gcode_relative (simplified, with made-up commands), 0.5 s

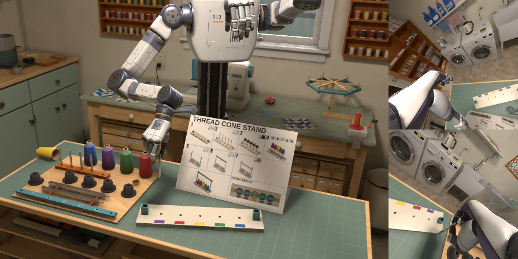R 530 -326 193, 5 -4 -100, 83 -56 6, 0, tips 18 36 106, 19 55 108, 7 45 64, -10 42 58, -22 41 52. L 558 -96 634, 0 0 -100, -100 0 0, 96, tips 15 12 123, 21 -106 124, 4 -106 125, -13 -107 122, -28 -104 102. Base. Camera 1739 -423 840, -90 16 -40, 17 99 2

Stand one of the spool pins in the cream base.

T1 G91 G1 X64.5 Y99.0 Z-5.1 A-0.2 B0.0 C19.1 S0.5
